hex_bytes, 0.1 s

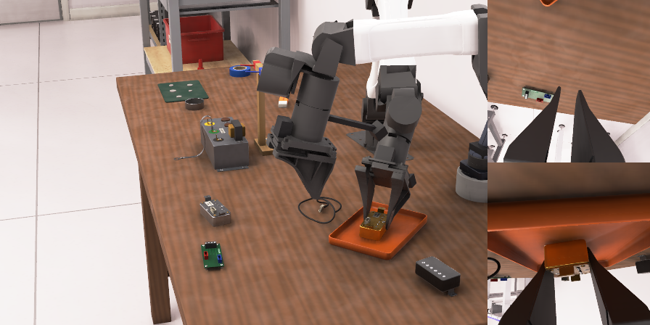R 223 686 1320, -33 73 -60, 90 6 -43, 38. L 101 573 1217, -27 96 -5, 21 1 -98, 18. Camera 706, -1 39 92, 100 3 0

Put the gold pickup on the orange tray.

7FD801802800800800A1B800800800800800800C13
